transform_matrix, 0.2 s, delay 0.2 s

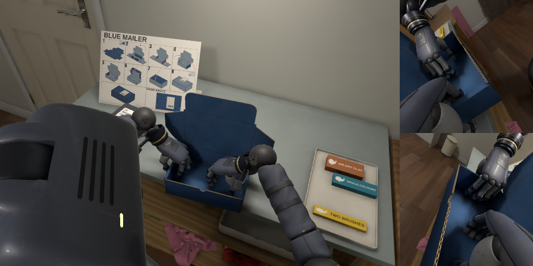R 524 -34 817, 0 0 -100, 19 98 0, 51, tips 15 13 124, 21 80 125, 4 78 125, -12 81 122, -27 83 109. L 508 127 825, -1 5 -100, -11 99 5, 18, tips 15 -25 123, 21 -57 127, 5 -59 124, -12 -61 120, -28 -59 109. Base. Camera -27 -184 1601, 67 28 -69, 40 -92 1
right matrix: -0.982 0.190 -0.003 0.524 0.190 0.982 0.002 -0.034 0.004 0.001 -1.000 0.817; gripper: 0.051; thumb: 0.015 0.013 0.124; index: 0.021 0.080 0.125; middle: 0.004 0.078 0.125; ring: -0.012 0.081 0.122; little: -0.027 0.083 0.109
left matrix: -0.994 -0.109 -0.008 0.508 -0.109 0.993 0.051 0.127 0.003 0.051 -0.999 0.825; gripper: 0.018; thumb: 0.015 -0.025 0.123; index: 0.021 -0.057 0.127; middle: 0.005 -0.059 0.124; ring: -0.012 -0.061 0.120; little: -0.028 -0.059 0.109
base: 0.000 0.000 0.000

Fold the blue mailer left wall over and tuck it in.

right matrix: -0.980 0.197 -0.015 0.523 0.197 0.980 -0.010 -0.039 0.013 -0.013 -1.000 0.802; gripper: 0.058; thumb: 0.017 0.007 0.125; index: 0.020 0.080 0.126; middle: 0.004 0.079 0.125
left matrix: -0.995 -0.102 -0.008 0.511 -0.103 0.994 0.023 0.127 0.005 0.024 -1.000 0.874; gripper: 0.022; thumb: 0.015 -0.028 0.124; index: 0.021 -0.065 0.125; middle: 0.004 -0.065 0.125; ring: -0.012 -0.065 0.121; little: -0.027 -0.067 0.109
